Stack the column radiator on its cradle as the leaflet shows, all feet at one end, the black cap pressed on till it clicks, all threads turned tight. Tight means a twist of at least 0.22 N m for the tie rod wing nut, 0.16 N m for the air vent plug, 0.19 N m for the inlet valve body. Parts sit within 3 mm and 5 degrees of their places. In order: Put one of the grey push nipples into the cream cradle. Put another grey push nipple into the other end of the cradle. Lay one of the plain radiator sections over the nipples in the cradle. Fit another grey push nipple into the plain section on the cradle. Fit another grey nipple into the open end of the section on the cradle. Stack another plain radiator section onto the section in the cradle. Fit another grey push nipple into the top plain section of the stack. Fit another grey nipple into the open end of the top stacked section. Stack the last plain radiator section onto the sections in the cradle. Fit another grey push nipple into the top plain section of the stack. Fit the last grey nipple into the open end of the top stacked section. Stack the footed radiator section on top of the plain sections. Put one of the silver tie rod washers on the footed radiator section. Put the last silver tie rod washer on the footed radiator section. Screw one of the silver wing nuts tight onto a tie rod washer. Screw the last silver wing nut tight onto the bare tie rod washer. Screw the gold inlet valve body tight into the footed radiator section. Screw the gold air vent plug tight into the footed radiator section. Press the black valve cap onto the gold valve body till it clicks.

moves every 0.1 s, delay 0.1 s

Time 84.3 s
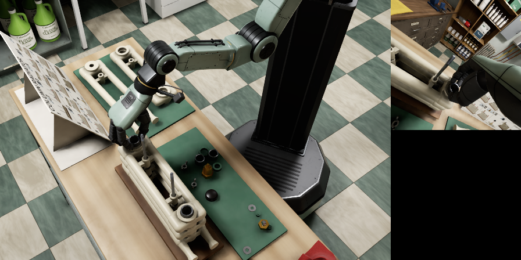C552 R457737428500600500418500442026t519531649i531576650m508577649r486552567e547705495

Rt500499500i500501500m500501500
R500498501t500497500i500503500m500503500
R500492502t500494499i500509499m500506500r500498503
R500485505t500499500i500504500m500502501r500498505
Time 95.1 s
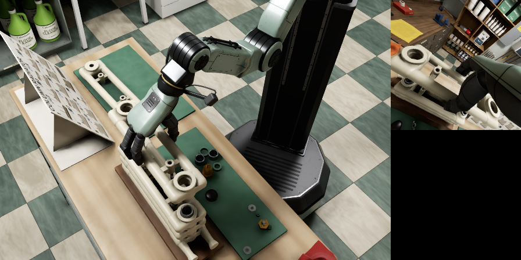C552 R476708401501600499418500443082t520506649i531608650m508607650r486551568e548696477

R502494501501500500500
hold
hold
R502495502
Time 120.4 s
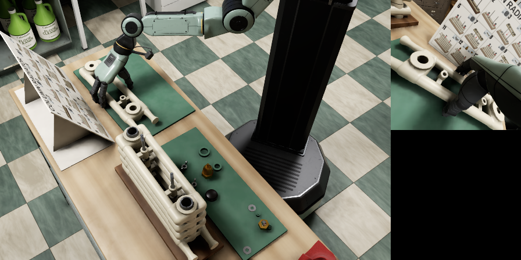C552 R430773504500600500423500436101t519496649i531616650m508616649r487548579e535703526

Rt500504500i500496500m500494501
Rt500504500i500496500m500495500
Rt500504500i500496500m500496500
Rt500503500i500496500m500495500
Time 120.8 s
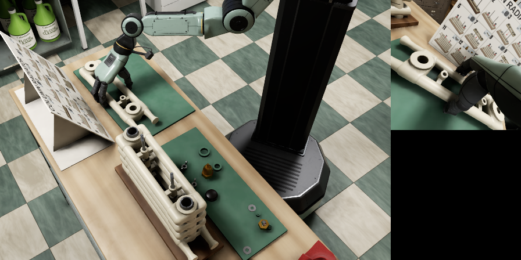C552 R430773504500600500423500436089t519501649i531611650m508609650r487548579e535703526

Rt500499500i500496500m500495500
Ri500501500m500501500
Rt500515500i499494500m500494499r500500499
Rt501532499i499486500m500486498r500500497
Rt502543496i499479500m500479497r500500496
hold
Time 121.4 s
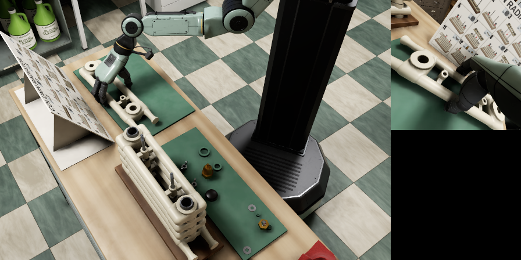C552 R430773505500600500423500436083t519505649i530607650m508606650r487548577e535703526

Rt503542494i499478499m499477496r500500497
R500496500r500500497
R500494500r500500497
R499490500r500501497
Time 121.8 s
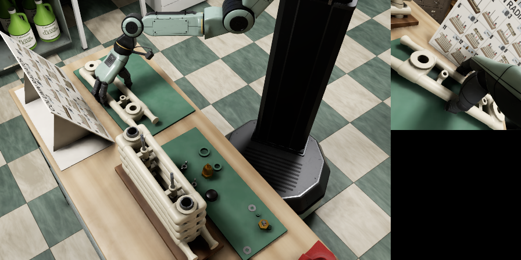C552 R430773505500600500423500436082t520506649i531607650m508606650r487548573e535703526

R500486500r500501497
R499481500
R499478500m500478496r500501497
R500477500
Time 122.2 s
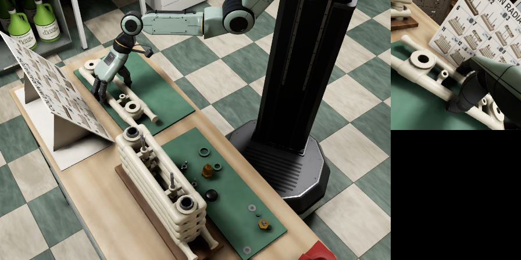C552 R430770504501600500423501436082t520505649i531607650m508606650r487549570e536703526

hold
Rt502542494r500502499
hold
R500491500
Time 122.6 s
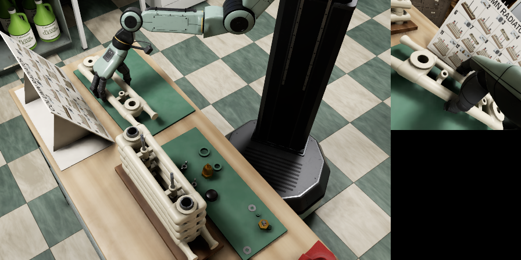C552 R430767504501600500423501436082t520506649i531607650m509606650r487551567e536704526

R501483499
R504474497500499501500
R509467491
R516465484500499500500
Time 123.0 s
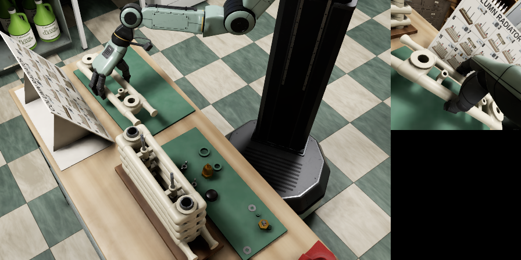C552 R430762503500600500423500436082t520506649i531607650m509606650r487552567e536704526

R522463476500498500500
R525461471500497500500
R527461469500497500500
R527462469500498500500
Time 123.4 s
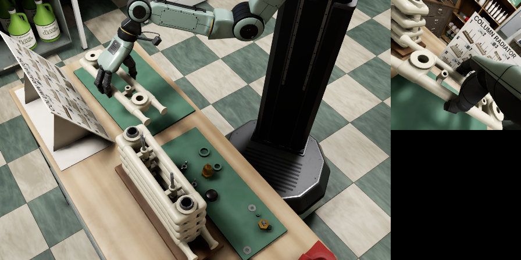C552 R441746491499600500426500433082t520506649i531607650m509606650r487552567e544708522

R527464469500498499500
R527463468500497499500
R526464467
R524464465499499500500
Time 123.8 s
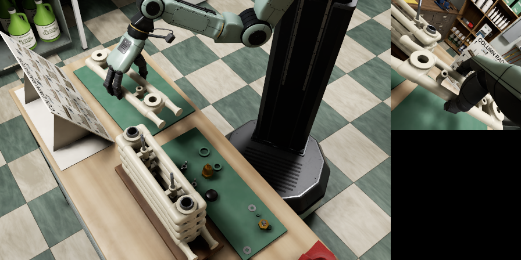C552 R451735479500600501428500431082t520506649i531607650m509606650r487552567e548710518

R521466463
R519467461500501500500
R517469459500502500500
R517469458500502500500
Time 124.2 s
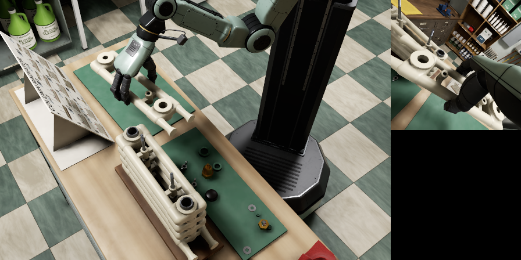C552 R459723462499600501427500432082t520506649i531607650m509606650r487552567e549710512

R516469458500502500500
R516470459499502500500
R515471458499503500500
R515472457499503500500
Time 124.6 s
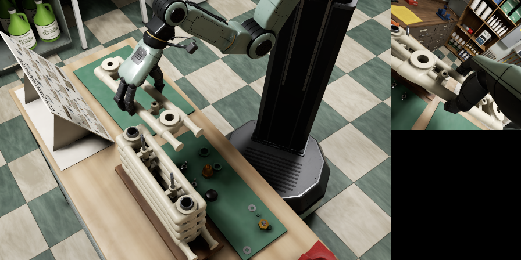C552 R466713443500600501425500434082t520506649i531607650m509606650r487552567e547707502

R514474456499503500500
R513477455500503501500
R513481454500503501500
R514484453499503500500
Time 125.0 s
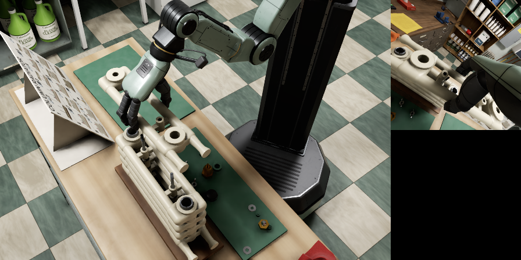C552 R472706423500600501421500438082t520506649i531607650m509606650r487552567e545702490

R514487454499503500500
R514489455499502501500
R512494462500502501500
R510499471500502501500
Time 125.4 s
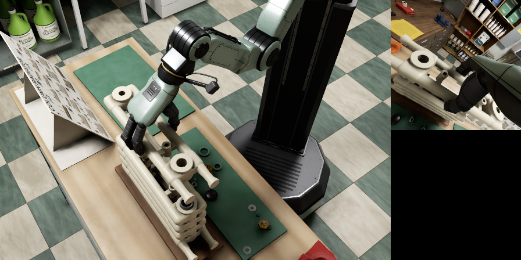C552 R477704402500600501419501441082t520506649i531607650m509606650r487552567e546696477

R506504484
R503506496
R500502503
hold
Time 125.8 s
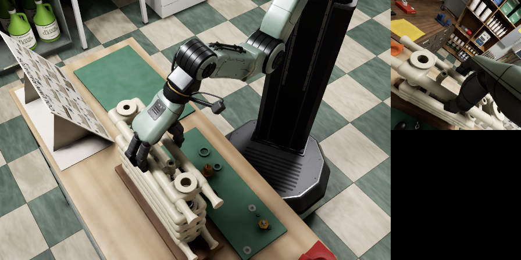C552 R480709396500600501418501443082t520506649i531607650m509606650r487552567e549695473

hold
hold
hold
hold
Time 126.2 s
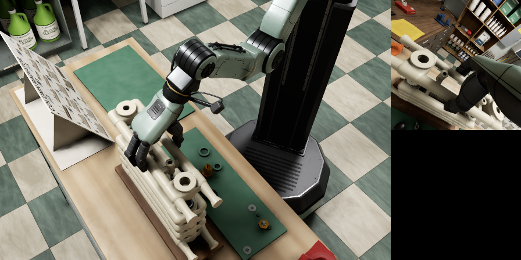C552 R479709396500600501418500443082t520506649i531607650m509606650r487552567e549695474

R502492502
R503491503
hold
R502491502
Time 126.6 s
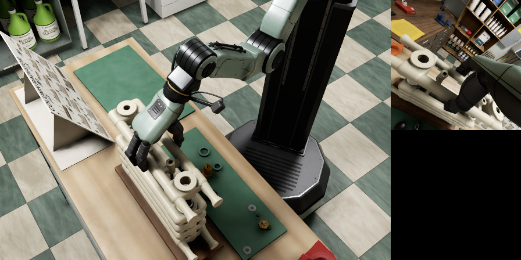C552 R479709396500600501418500443082t520506649i531607650m509606650r487552567e549696474

hold
hold
R501493502
R502494502
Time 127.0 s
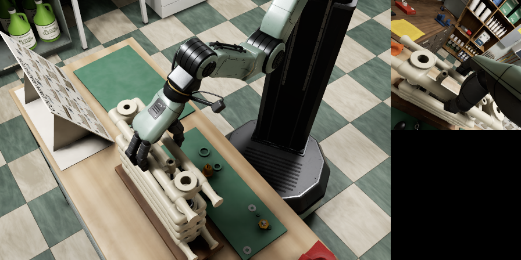C552 R480708396500600501418500442082t520506649i531607650m509606650r487552567e549696474

R502496502
R502498502
R501499502
R501499501
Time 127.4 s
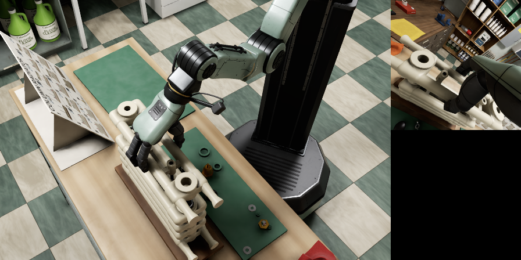C552 R480710397500600501418500442082t520506649i531607650m509606650r487552567e550696475

R501497501
R502494502
R502492502500501501500
hold
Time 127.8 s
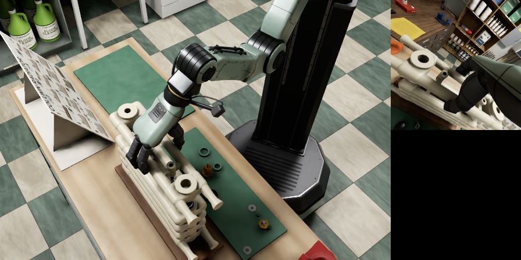C552 R480712397500600501418500443082t520506649i531607650m509606650r487552567e550697475

hold
R501502502
R501512502
R502517502
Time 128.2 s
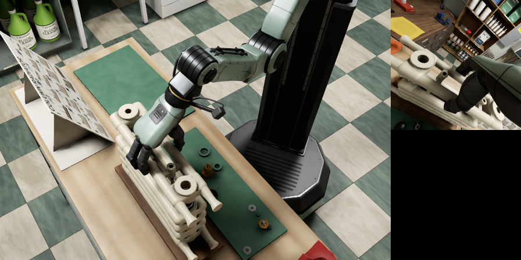C552 R480714397499600501418500443082t520506649i531607650m509606650r487552567e551697475

R502514501
R502510502
R501505502
R501502502
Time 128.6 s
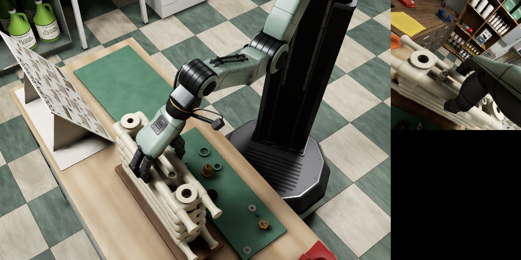C552 R480723396499600501418500443082t520506649i531607650m509606650r487552567e553700478

R501501502
R501498501
hold
hold
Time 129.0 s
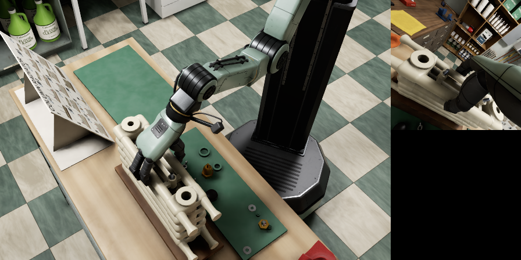C552 R480726396499600501418500443082t520506649i531607650m509606650r487552567e553701479

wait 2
R502499502t502538496i498480500m499480497
Rt501517500i499491500m499491499
Rt500499500i501500500m501500500
Ri501500500m501500500
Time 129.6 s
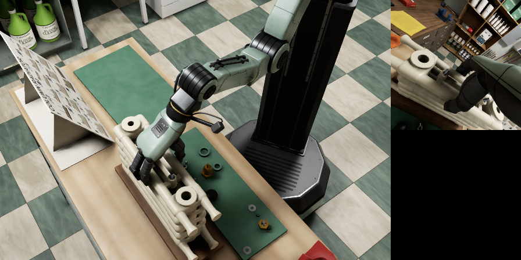C552 R480726397499600501418500443083t520505649i531608650m509607650r487552567e553701479

Ri500500501m500501500
Rt499500500i499500500
Rt500499500i499501500m500501500
Rt500494500i500504500m500504500r500499502
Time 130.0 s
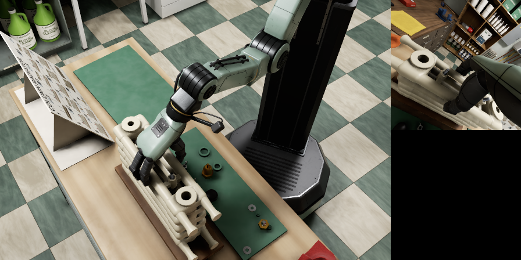C552 R480726397499600501418500443088t520503649i531611650m509609650r487552567e553701479

Rt500492500i500508500m499508499r500498506
Rt500493500i499509500m499511499r500497508
Ri499504500m499505500r500498508
Ri500499500m500501500r500499506
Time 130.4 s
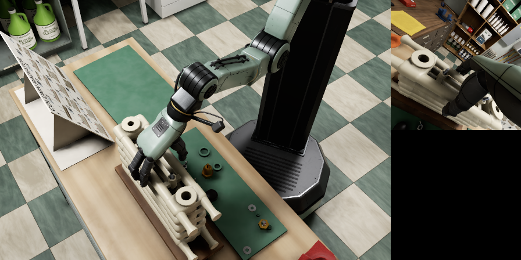C552 R480726397499600501418500443106t520495649i531621650m508619650r487549574e554701479

Ri500497500m500498500
R500494500r500500502
R500485500
R500476500
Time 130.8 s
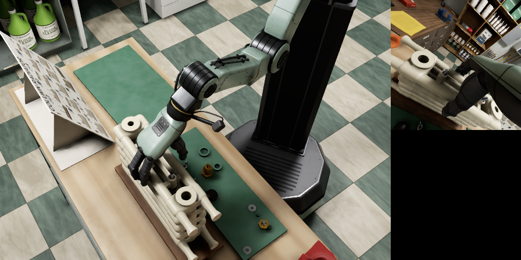C552 R480724397499600501418499443105t520494649i531618650m508618650r487548579e553701479

R500472500500500499500
R500473499
R500479500
R500488500
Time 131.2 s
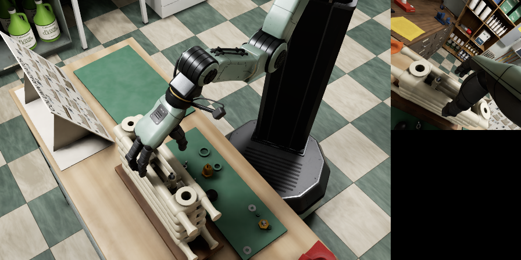C552 R480713397499600500418500443105t520494649i531618650m508618650r487548579e551698476

R500495500
hold
hold
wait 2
R500500500
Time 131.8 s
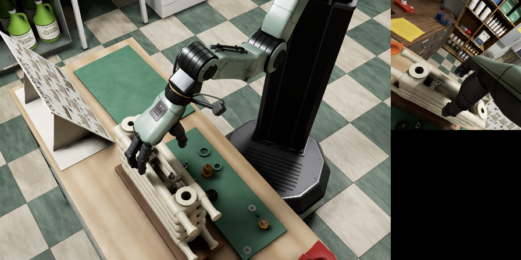C552 R480711397500600501418500443105t520494649i531618650m508618650r487548579e550697475

R499502499
hold
hold
hold
hold
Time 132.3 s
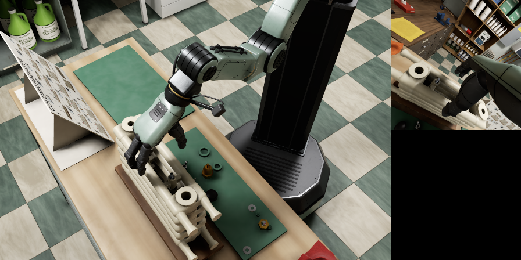C552 R480711397500600501418500443105t520494649i531618650m508618650r487548579e550696475

Ri499501500m500496500
Rt500498500i496503500m498477494
Rt500495499i492505499m498448475
Rt500494499i492506499m500446453
Rt500495499i493504499m501465452
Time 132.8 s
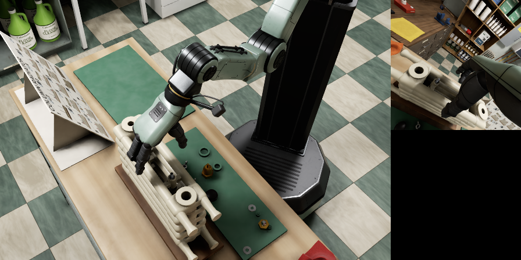C552 R480711397500600501418500443086t520490648i523623649m506566623r487548579e550696475

Rm502487472
hold
Rm500498493
hold
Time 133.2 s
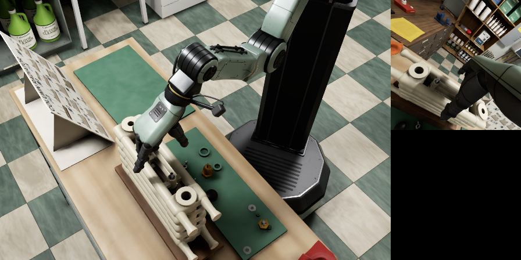C552 R480711397500600501418500443082t520487647i519623649m508553595r487548579e550696475

R499498500
R499494499m500500499
R500491500t500507501i500497501
R505490501t500510501i500494501
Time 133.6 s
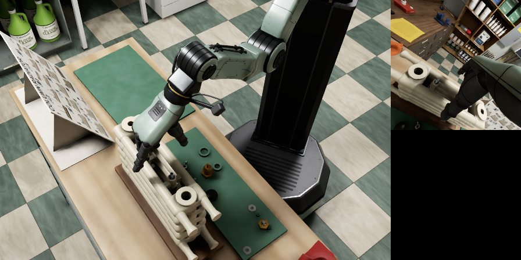C552 R480710396500600501418500443082t520487647i519623649m508552589r487548579e550696474

R510491503t500512501i500491501
R515494504t500511500i500490500
R520497506500501501500t500511500i500490500
R525500507t500510500i500490500
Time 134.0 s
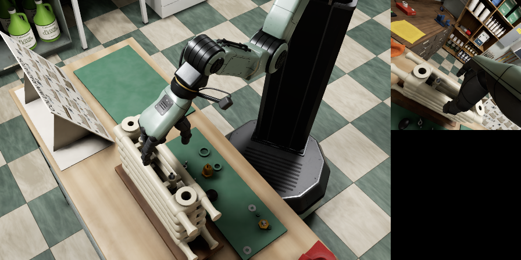C552 R484706398499600500417499443060t520502649i520611650m508552589r487548579e551697474

R528503507500500500500t500509496i500490496
R529505507500500500500t500510489i500490490
R530507506500500500500t501510484i501491485
R529508506i502491485
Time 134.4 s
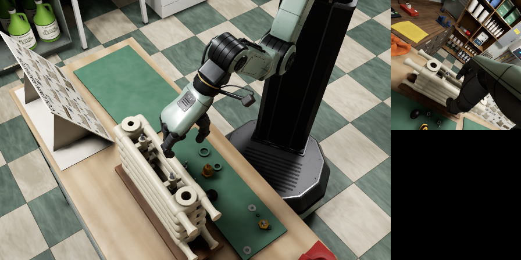C552 R497708401498600499417498444039t520516641i520596643m508552589r487548579e558702478

R529510505500500500500t502506490i502491490
R528513504t502507495i502491496
R526516503t501510497i501490499
R524519500t500509499i501495500
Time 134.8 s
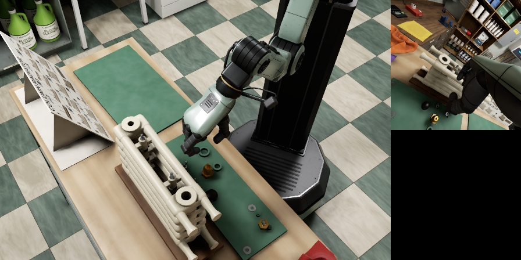C552 R509713403497600499417497444024t522525629i523584630m508552589r487548579e567708483

R521522498i501496500
R519524496t500501500i500498500
R518525496500499499500t500500501
R516525495t500501500
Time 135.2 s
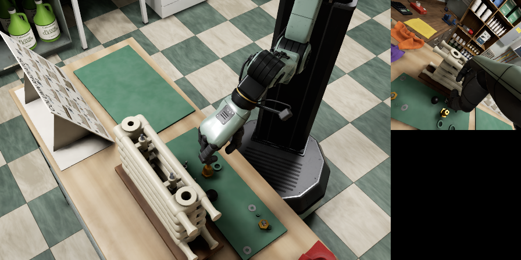C552 R518723402498600499417498444014t522532629i523579631m508552589r487548579e573712488

R516526495t500501499i500497499
R515526495i500499500
R516527495t500501500i500501500
R515526495i500501500
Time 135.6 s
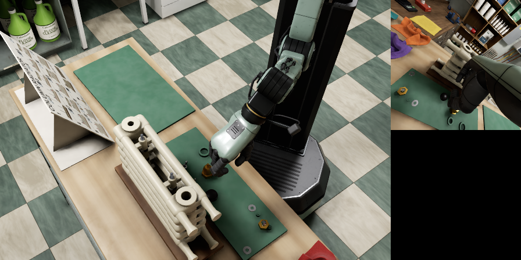C552 R525734400498600500418498443013t522533628i523578630m508552589r487548579e578714493

R516526495500500499500
R515526495
R515527495
R515527495
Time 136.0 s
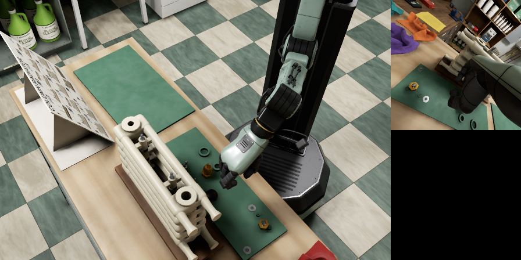C552 R532746398499600500417499444012t522534629i523578630m508552589r487548579e581715496

R515526494500499500500
R514526495
R514526496
R512525496499500499500
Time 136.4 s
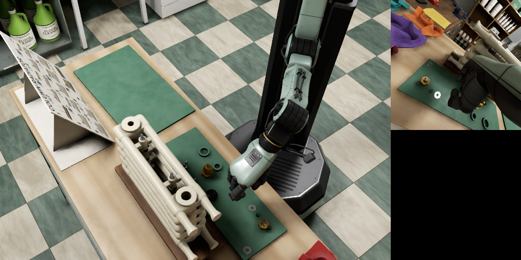C552 R539759396499600500418499443012t522534629i523578630m508552589r487548579e584716498

R510523497
R507520498
R503517499500500500500
R501513499
